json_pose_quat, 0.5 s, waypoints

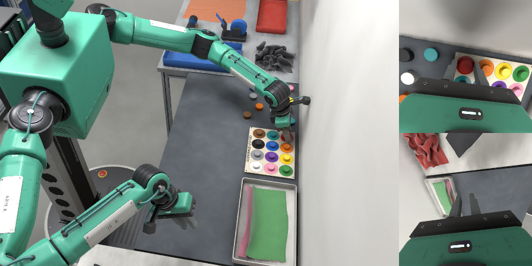R 512 -339 151, 42 1 -91, -91 -1 -42, 20. L 789 161 30, 34 0 -94, 0 -100 0, 41. Base. Camera 637 -818 1092, -13 65 -75, 98 19 0
{"right": {"position": [0.512, -0.339, 0.151], "rotation": [0.155, -0.694, 0.686, -0.153], "gripper": 0.020}, "left": {"position": [0.789, 0.161, 0.030], "rotation": [0.002, -0.985, -0.002, -0.172], "gripper": 0.041}, "base": [0.000, 0.000, 0.000]}

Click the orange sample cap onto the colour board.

{"left": {"position": [0.785, 0.165, 0.050]}}
